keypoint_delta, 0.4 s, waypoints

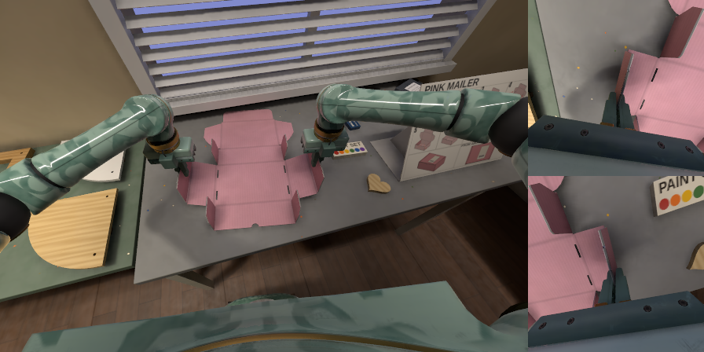R 159 471 368, 1 100 1, 100 -1 9, 2. L -238 472 332, -1 100 1, 100 1 9, 2. Base. Head -6 56. Camera 563, 0 83 56, 100 0 0

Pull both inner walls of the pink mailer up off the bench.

R455458438504501499495501498 L554461447497501498506501499 B500500500
